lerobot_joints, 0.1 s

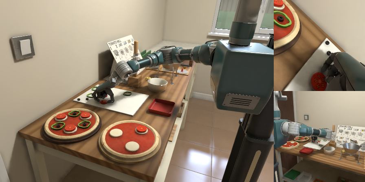R joints 71 43 -84 98 -138 67 -116, 614 -117 10, 0 0 -100, 100 -1 0, 29, tips 16 17 107, 16 77 108, 7 44 74, -10 40 66, -21 39 59. Torso joints 680. Base. Camera 257 728 507, 18 -89 -42, -97 -22 4
{"j1.pos": 70.9, "j2.pos": 42.6, "j3.pos": -83.5, "j4.pos": 98.5, "j5.pos": -138.2, "j6.pos": 66.6, "j7.pos": -115.6, "grip.pos": 30, "thumb_x.pos": 15.9, "thumb_y.pos": 16.6, "thumb_z.pos": 106.7, "index_x.pos": 16.1, "index_y.pos": 77.0, "index_z.pos": 107.8, "middle_x.pos": 6.5, "middle_y.pos": 43.5, "middle_z.pos": 74.4, "ring_x.pos": -10.2, "ring_y.pos": 40.1, "ring_z.pos": 65.7, "little_x.pos": -21.2, "little_y.pos": 39.1, "little_z.pos": 59.3, "t1.pos": 679.5, "forward.pos": 0.0, "left.pos": 0.0, "turn_left.pos": 0.0}

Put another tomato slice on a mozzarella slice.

{"j1.pos": 70.6, "j2.pos": 42.6, "j3.pos": -83.6, "j4.pos": 98.4, "j5.pos": -138.5, "j6.pos": 66.3, "j7.pos": -115.4, "grip.pos": 23, "thumb_x.pos": 16.7, "thumb_y.pos": 20.9, "thumb_z.pos": 106.3, "index_x.pos": 17.1, "index_y.pos": 72.0, "index_z.pos": 107.9, "middle_x.pos": 6.5, "middle_y.pos": 43.5, "middle_z.pos": 73.8, "ring_x.pos": -10.2, "ring_y.pos": 40.1, "ring_z.pos": 65.4, "little_x.pos": -20.9, "little_y.pos": 39.2, "little_z.pos": 59.4, "t1.pos": 679.5, "forward.pos": 0.0, "left.pos": -0.2, "turn_left.pos": 0.0}
